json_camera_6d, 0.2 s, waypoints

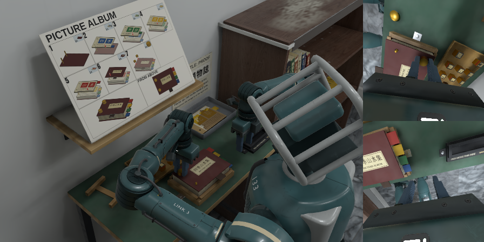R 217 80 1308, 1 80 60, 68 -45 58, 46. L -2 164 1259, 0 79 61, -82 -35 45, 21. Base. Camera 970, 0 -79 -61
{"right": {"position": [0.217, 0.080, 1.308], "rotation": [-0.736, -0.404, 0.544, 0.677, -0.451, 0.582], "gripper": 0.046}, "left": {"position": [-0.002, 0.164, 1.259], "rotation": [-0.569, 0.500, -0.653, -0.822, -0.349, 0.450], "gripper": 0.021}, "base": [0.000, 0.000, 0.000]}

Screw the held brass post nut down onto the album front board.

{"right": {"position": [0.216, 0.080, 1.308], "rotation": [-0.736, -0.403, 0.544, 0.677, -0.451, 0.582], "gripper": 0.045}, "left": {"position": [-0.003, 0.165, 1.259], "rotation": [-0.998, 0.043, -0.049, -0.065, -0.601, 0.796], "gripper": 0.000}, "base": [0.000, 0.001, 0.001]}
